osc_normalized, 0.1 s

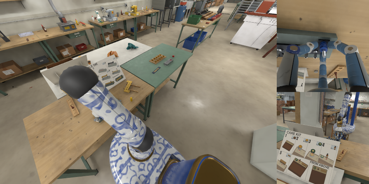R 458 53 48, 23 6 -97, 37 92 14, 27, tips 0 -22 146, 19 11 146, -19 11 147. Base. Camera -7 94 761, 44 -48 -76, -74 -68 0

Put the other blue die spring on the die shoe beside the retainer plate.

[-0.013, -0.028, 0.073, 0.000, 0.001, -0.035, 0.55, 0.000, 0.000, 0.000, 0.000, 0.000, 0.000, 0.000, 0.000, 0.000, 0.000, 0.000, 0.000]
